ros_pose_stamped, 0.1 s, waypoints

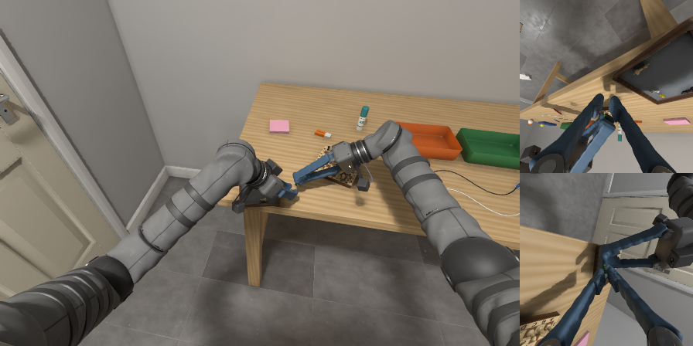R 631 20 78, -17 82 -55, -44 44 78, 4. L 598 43 54, 45 -45 -77, 71 71 0, 12. Camera 99 17 629, 68 15 -71, 21 -98 0
right_pose: {position: {x: 0.6312, y: 0.0204, z: 0.0779}, orientation: {x: -0.239, y: 0.849, z: 0.471, w: 0.034}}
right_gripper: {position: 0.0043}
left_pose: {position: {x: 0.5982, y: 0.0433, z: 0.0538}, orientation: {x: 0.360, y: 0.869, z: -0.131, w: 0.313}}
left_gripper: {position: 0.0118}

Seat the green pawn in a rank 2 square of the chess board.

right_pose: {position: {x: 0.6305, y: 0.0203, z: 0.0778}, orientation: {x: -0.239, y: 0.849, z: 0.470, w: 0.034}}
right_gripper: {position: 0.0041}
left_pose: {position: {x: 0.5944, y: 0.0479, z: 0.0473}, orientation: {x: 0.357, y: 0.871, z: -0.132, w: 0.310}}
